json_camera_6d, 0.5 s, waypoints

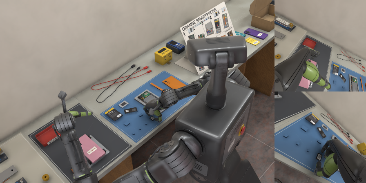R 81 138 1566, 8 75 65, -69 -43 58, 20, tips 16 22 106, 17 72 107, 6 43 74, -10 40 66, -22 39 60. L -247 101 1312, 52 -6 85, 84 -14 -52, 96, tips 15 12 123, 21 -106 124, 4 -106 125, -13 -107 122, -28 -104 102. Base. Camera 1148, -8 -75 -66
{"right": {"position": [0.081, 0.138, 1.566], "rotation": [-0.722, 0.499, -0.480, -0.687, -0.432, 0.584], "gripper": 0.020, "thumb": [0.016, 0.022, 0.106], "index": [0.017, 0.072, 0.107], "middle": [0.006, 0.043, 0.074], "ring": [-0.010, 0.040, 0.066], "little": [-0.022, 0.039, 0.060]}, "left": {"position": [-0.247, 0.101, 1.312], "rotation": [-0.152, -0.988, 0.027, 0.843, -0.144, -0.518], "gripper": 0.096, "thumb": [0.015, 0.012, 0.123], "index": [0.021, -0.106, 0.124], "middle": [0.004, -0.106, 0.125], "ring": [-0.013, -0.107, 0.122], "little": [-0.028, -0.104, 0.102]}, "base": [0.000, 0.000, 0.000]}

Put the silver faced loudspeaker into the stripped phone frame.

{"right": {"position": [0.081, 0.139, 1.567], "rotation": [-0.722, 0.499, -0.480, -0.687, -0.432, 0.584], "gripper": 0.014, "thumb": [0.018, 0.027, 0.106], "index": [0.017, 0.068, 0.107], "middle": [0.006, 0.044, 0.074], "ring": [-0.010, 0.040, 0.065], "little": [-0.021, 0.039, 0.059]}, "left": {"position": [-0.247, 0.101, 1.312], "rotation": [-0.153, -0.988, 0.027, 0.843, -0.144, -0.519], "gripper": 0.096, "thumb": [0.015, 0.012, 0.123], "index": [0.021, -0.106, 0.124], "middle": [0.004, -0.106, 0.125], "ring": [-0.013, -0.107, 0.122], "little": [-0.028, -0.104, 0.102]}, "base": [0.000, 0.000, 0.000]}
